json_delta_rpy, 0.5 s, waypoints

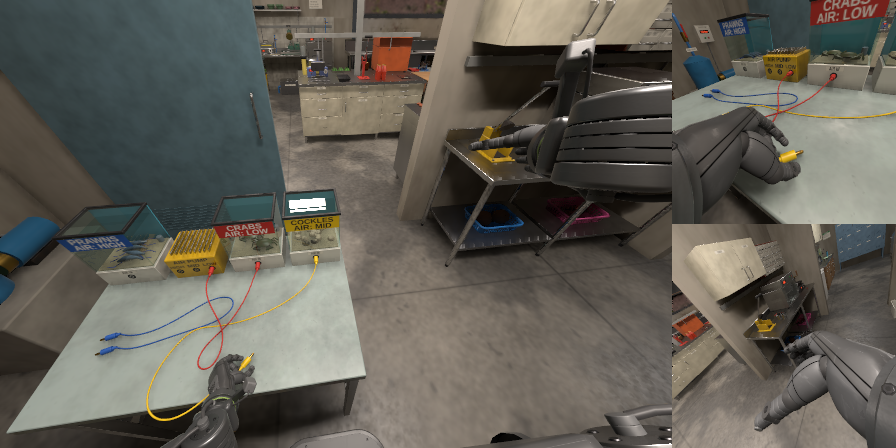R 444 -319 530, 87 16 -47, 13 -99 -10, 81, tips 13 -10 103, 18 89 104, 3 90 105, -11 90 102, -24 88 86. L 331 192 46, 46 -34 -82, -65 -76 -5, 15, tips 12 -20 104, 13 -59 105, 5 -36 62, -9 -34 56, -18 -33 50. Base. Camera 133 -11 684, 72 -9 -68, -13 -99 0

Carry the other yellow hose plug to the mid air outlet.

{"right": {"position": {"x": 0.6, "y": 0.2, "z": -0.1}, "rotation": {"roll": -0.1, "pitch": 0.0, "yaw": 0.0}}, "left": {"position": {"x": 11.5, "y": 14.2, "z": -33.7}, "rotation": {"roll": -0.1, "pitch": 0.0, "yaw": 0.0}, "grip": 0.19, "thumb": {"thumb_x": 0.5, "thumb_y": -0.6, "thumb_z": 0.2}, "middle": {"middle_x": 0.0, "middle_y": -0.1, "middle_z": 0.2}, "ring": {"ring_x": 0.0, "ring_y": 0.1, "ring_z": 0.0}, "little": {"little_x": -0.1, "little_y": 0.0, "little_z": -0.5}}}
